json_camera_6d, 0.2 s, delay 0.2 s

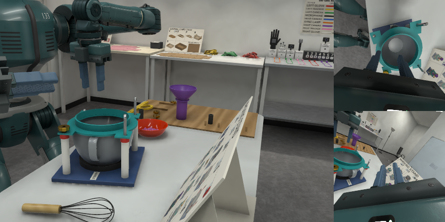R -222 -53 589, 79 -14 60, 47 -49 -73, 20. L -213 -75 908, -1 94 35, 87 18 -45, 46. Base. Camera 439, 4 -96 -29
{"right": {"position": [-0.222, -0.053, 0.589], "rotation": [-0.398, -0.858, 0.323, 0.471, -0.494, -0.731], "gripper": 0.020}, "left": {"position": [-0.213, -0.075, 0.908], "rotation": [0.487, -0.306, 0.818, 0.873, 0.177, -0.454], "gripper": 0.046}, "base": [0.000, 0.000, 0.000]}

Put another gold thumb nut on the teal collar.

{"right": {"position": [-0.222, -0.053, 0.589], "rotation": [-0.397, -0.859, 0.324, 0.471, -0.494, -0.731], "gripper": 0.020}, "left": {"position": [-0.166, -0.092, 1.026], "rotation": [0.501, -0.393, 0.771, 0.864, 0.189, -0.466], "gripper": 0.044}, "base": [0.000, 0.000, 0.000]}
